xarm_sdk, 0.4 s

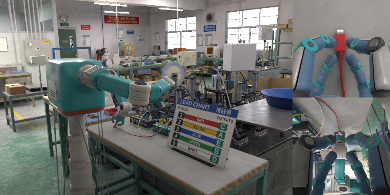R 358 -300 244, -7 65 -76, -69 52 51, 25, tips 0 -19 123, 19 0 123, 0 19 123, -19 0 123. L 342 162 39, -5 70 -72, 69 55 48, 25, tips 0 19 123, 19 0 123, 0 -19 123, -20 0 123. Base. Camera -445 -1545 628, 52 83 -21, 85 -53 -2
right.set_servo_cartesian([358.4, -300.3, 243.9, 146.2, 23.8, -142.3])
right.set_gripper_position(166)
right.move_thumb(0.0, -19.0, 123.2)
right.move_index(19.0, 0.0, 123.3)
right.move_middle(0.0, 19.1, 122.7)
right.move_ring(-18.9, 0.0, 123.0)
left.set_servo_cartesian([341.9, 162.0, 38.7, 146.1, -30.3, 147.3])
left.set_gripper_position(167)
left.move_thumb(0.0, 18.8, 122.7)
left.move_index(18.9, 0.0, 123.0)
left.move_middle(0.0, -19.3, 122.9)
left.move_ring(-19.5, 0.0, 123.0)
base.move(0.0, 0.0, 0.0)

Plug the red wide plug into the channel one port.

right.set_servo_cartesian([358.4, -300.4, 243.9, 146.2, 23.8, -142.3])
right.set_gripper_position(167)
right.move_thumb(0.0, -18.4, 123.3)
right.move_index(18.5, 0.0, 123.4)
right.move_middle(0.0, 19.7, 122.9)
right.move_ring(-19.4, 0.0, 122.9)
left.set_servo_cartesian([339.2, 165.5, 28.6, 146.0, -30.1, 147.6])
left.move_thumb(0.0, 18.4, 123.1)
left.move_index(18.6, 0.0, 123.1)
left.move_middle(0.0, -19.7, 123.1)
